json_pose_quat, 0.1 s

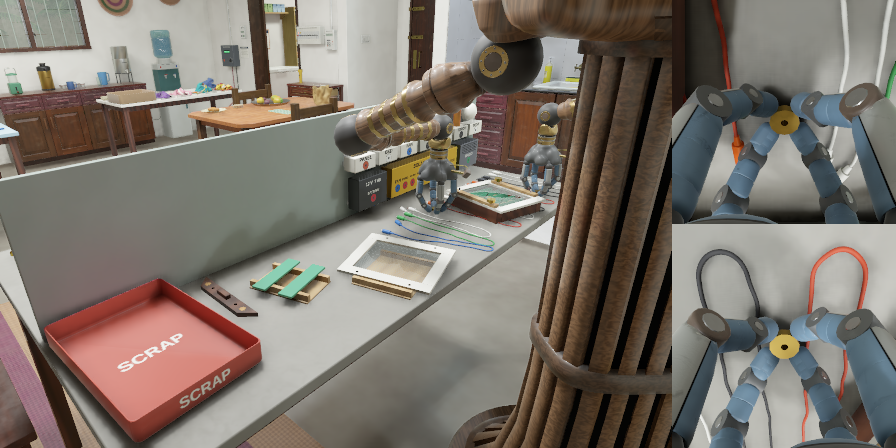R 800 -207 822, -1 0 -100, 5 100 0, 22, tips 0 -21 178, 22 0 178, 0 21 178, -20 0 177. L 671 212 818, 0 0 -100, -100 2 0, 23, tips 0 22 178, 21 0 178, 0 -20 178, -21 1 178. Base. Camera -799 576 1397, 92 -1 -39, -2 -100 -3
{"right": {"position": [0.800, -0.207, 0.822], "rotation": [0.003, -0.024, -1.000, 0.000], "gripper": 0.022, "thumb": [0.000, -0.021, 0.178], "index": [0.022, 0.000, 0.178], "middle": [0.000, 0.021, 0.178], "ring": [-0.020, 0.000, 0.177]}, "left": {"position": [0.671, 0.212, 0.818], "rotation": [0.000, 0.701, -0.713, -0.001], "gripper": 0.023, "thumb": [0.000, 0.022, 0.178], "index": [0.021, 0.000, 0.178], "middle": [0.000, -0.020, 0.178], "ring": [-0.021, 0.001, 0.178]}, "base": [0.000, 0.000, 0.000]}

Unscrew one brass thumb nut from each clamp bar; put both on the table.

{"right": {"position": [0.800, -0.206, 0.818], "rotation": [0.001, -0.022, -1.000, 0.000], "gripper": 0.021, "index": [0.021, -0.001, 0.178], "middle": [0.000, 0.020, 0.178], "ring": [-0.020, 0.000, 0.178]}, "left": {"rotation": [0.000, 0.700, -0.714, -0.001], "gripper": 0.025, "thumb": [0.000, 0.023, 0.178], "index": [0.023, 0.000, 0.178], "middle": [0.000, -0.021, 0.178], "ring": [-0.022, 0.001, 0.178]}}
